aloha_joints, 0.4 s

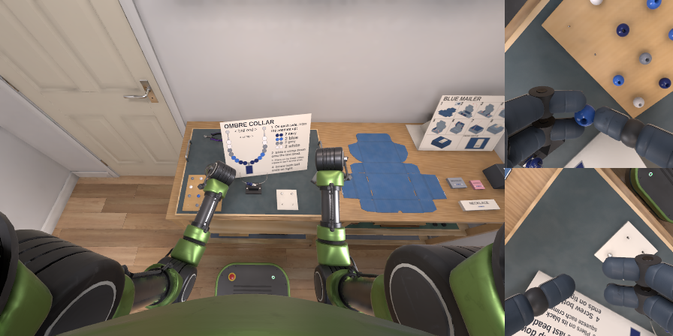R joints 1 -3 117 -25 -83 -143, 480 -273 1028, -1 0 -100, -74 67 0, 20, tips 0 -19 129, 12 18 131, -12 18 131. L joints -18 -1 97 -35 -75 -117, 492 157 918, 1 0 -100, 75 67 1, 5, tips 0 12 128, 12 -11 130, -12 -10 130. Torso joints 780. Base. Camera 99 1 1769, 50 1 -87, 1 -100 0
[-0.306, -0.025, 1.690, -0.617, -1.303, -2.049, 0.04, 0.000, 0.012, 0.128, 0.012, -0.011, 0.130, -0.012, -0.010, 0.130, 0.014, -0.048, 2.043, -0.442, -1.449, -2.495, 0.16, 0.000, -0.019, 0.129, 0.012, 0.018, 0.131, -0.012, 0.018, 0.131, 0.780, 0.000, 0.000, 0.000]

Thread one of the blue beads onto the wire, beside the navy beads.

[-0.433, 0.109, 1.745, -0.637, -1.533, -2.060, 0.00, 0.000, 0.009, 0.126, 0.012, -0.008, 0.128, -0.012, -0.008, 0.129, 0.014, -0.048, 2.043, -0.442, -1.449, -2.495, 0.16, 0.000, -0.019, 0.129, 0.012, 0.018, 0.131, -0.012, 0.018, 0.131, 0.780, 0.000, 0.000, 0.000]
